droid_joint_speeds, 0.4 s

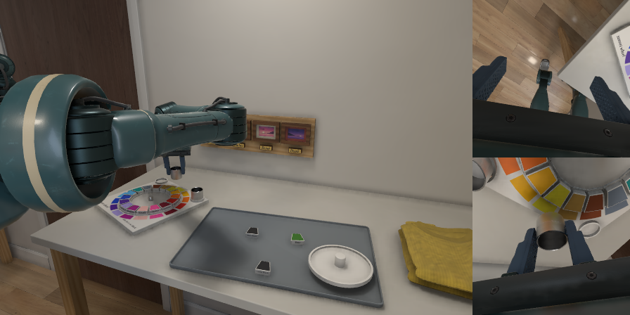R joints 83 42 -88 80 -105 72 -142, 602 -250 88, 30 1 -95, -4 100 0, 36. L joints 103 35 -93 89 -79 95 -126, 499 161 222, 0 0 -100, 0 -100 0, 110. Torso joints 394. Base. Camera -356 -425 450, 95 -2 -32, -3 -100 -2

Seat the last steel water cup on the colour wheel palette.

[0.00, -0.79, 0.03, -1.10, 0.08, -0.08, -0.42, 0.74, 0.00, 0.00, 0.00, 0.00, 0.00, 0.00, 0.00, 0.00, 0.000, 0.000, 0.000, 0.000]
